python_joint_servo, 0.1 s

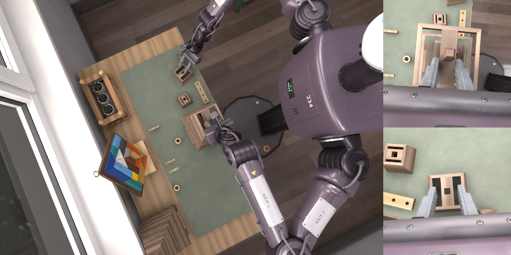R joints 76 77 -120 103 -14 -2 -106, 476 -325 105, 47 32 -82, 56 -83 0, 34. L joints 97 47 -94 127 -59 0 99, 404 19 327, 14 -47 -87, -95 -30 0, 25. Torso joints 817. Base. Camera 503 125 1191, -2 -11 -99, -99 16 0
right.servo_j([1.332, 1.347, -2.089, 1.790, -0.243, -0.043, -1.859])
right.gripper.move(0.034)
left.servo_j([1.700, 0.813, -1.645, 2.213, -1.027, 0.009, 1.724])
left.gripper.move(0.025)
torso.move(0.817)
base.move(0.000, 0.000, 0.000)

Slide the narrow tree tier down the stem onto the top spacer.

right.servo_j([1.332, 1.348, -2.089, 1.790, -0.243, -0.043, -1.859])
left.servo_j([1.623, 0.812, -1.688, 2.196, -0.975, -0.071, 1.659])
left.gripper.move(0.000)
